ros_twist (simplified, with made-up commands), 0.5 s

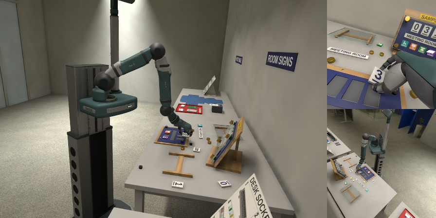R 381 405 50, -13 43 -89, 96 29 -1, 29, tips 14 17 124, 16 77 125, 6 45 63. Base. Camera 1064 -755 606, -58 76 -28, 79 62 5

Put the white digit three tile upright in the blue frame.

twist: {linear: {x: -0.094, y: 0.048, z: -0.031}, angular: {x: -0.04, y: 0.00, z: 0.22}}
gripper: {position: 0.014}
thumb: {thumb_x: 0.003, thumb_y: 0.000, thumb_z: 0.001}
index: {index_x: 0.000, index_y: 0.000, index_z: 0.000}
middle: {middle_x: 0.000, middle_y: 0.000, middle_z: 0.000}
cmd_vel: {linear: {x: 0.000, y: 0.000}, angular: {z: 0.000}}
